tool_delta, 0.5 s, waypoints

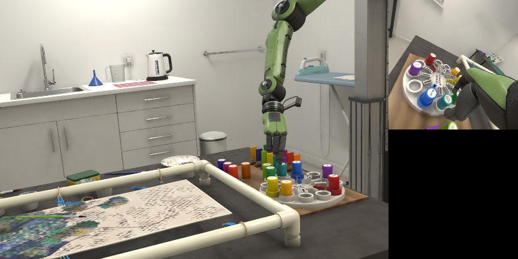R 221 365 1236, -6 99 -8, -11 -9 -99, 25, tips 15 19 124, 15 75 125, 6 44 74, -10 40 66. Base. Camera 450, -2 21 98, 100 7 0

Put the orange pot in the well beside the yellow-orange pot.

R414450494505500514501t500500500m500500499r500500500 B500500500
